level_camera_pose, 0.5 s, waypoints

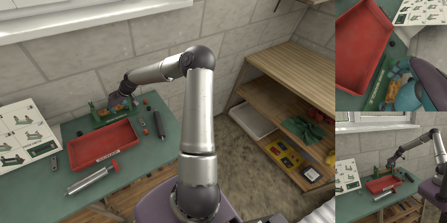R -259 671 562, -3 96 28, -93 7 -37, 52, tips 15 13 124, 24 80 125, 6 80 125, -10 40 66, -21 39 59. Base. Camera 803, 0 78 63, 100 0 0
R435668390497596528407507463052t500500500i500500500m500500500r500500500l500500500 B500500500

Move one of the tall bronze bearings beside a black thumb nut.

R395657395475588540413497451052t500499500
